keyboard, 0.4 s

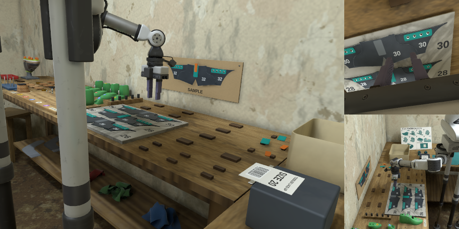R -64 178 1003, 0 100 0, 74 0 -67, 36. Base. Camera 280, 1 24 97, 100 -6 0

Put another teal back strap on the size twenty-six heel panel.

> d80 r1 s43 q3 z2
